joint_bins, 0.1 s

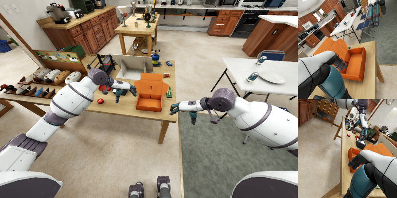R joints 21 65 -28 133 69 -60 -11, 437 -213 976, 0 -1 -100, 50 86 -1, 119, tips 21 -13 152, 30 130 154, 6 130 154. L joints 39 44 -32 111 67 -74 -20, 604 167 976, 1 0 -100, -49 87 0, 119, tips 22 14 152, 29 -127 154, 6 -130 155. Torso joints 558. Base. Head 0 50. Camera 120 0 1534, 64 0 -77, 0 -100 0

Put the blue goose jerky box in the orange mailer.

128 128 128 128 128 128 128 255 128 128 128 128 128 128 128 128 128 128 128 128 128 128 128 128 255 128 128 128 128 128 128 128 128 128 128 128 119 131 128 128
